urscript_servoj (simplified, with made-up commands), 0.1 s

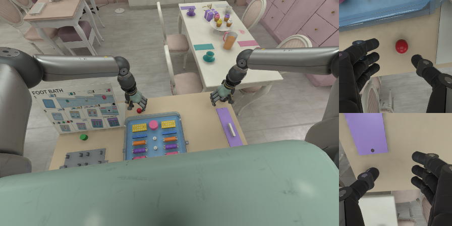R joints 92 54 -122 92 -59 0 38, 513 -377 119, 0 1 -100, 0 100 1, 53, tips 0 -36 145, 23 34 147, 0 34 147, -23 34 147. L joints 87 23 -117 86 -61 0 48, 542 140 111, -1 0 -100, 25 97 0, 52, tips 0 35 145, 23 -34 147, 0 -34 147, -23 -34 147. Torso joints 852. Base. Camera 120 -9 779, 46 -6 -89, -12 -99 0
right: servoj([1.6000, 0.9339, -2.1357, 1.5972, -1.0227, 0.0050, 0.6581])
right: rq_move(148)
right: set_thumb([0.000, -0.036, 0.145])
right: set_index([0.023, 0.034, 0.147])
right: set_middle([0.000, 0.034, 0.147])
right: set_ring([-0.023, 0.034, 0.147])
left: servoj([1.5261, 0.4047, -2.0485, 1.4941, -1.0731, -0.0021, 0.8408])
left: rq_move(151)
left: set_thumb([0.000, 0.035, 0.145])
left: set_index([0.023, -0.034, 0.147])
left: set_middle([0.000, -0.034, 0.147])
left: set_ring([-0.023, -0.034, 0.147])
set_torso([0.852])
set_base([0.000, 0.000, 0.0000])

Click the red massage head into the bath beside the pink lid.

right: servoj([1.6004, 0.9350, -2.1357, 1.5988, -1.0231, 0.0046, 0.6585])
right: rq_move(149)
right: set_ring([-0.023, 0.033, 0.147])
left: servoj([1.4620, 0.3731, -2.0733, 1.3536, -1.0171, 0.0094, 0.7523])
left: rq_move(150)
left: set_index([0.023, -0.033, 0.147])
set_base([0.000, 0.000, -0.0001])
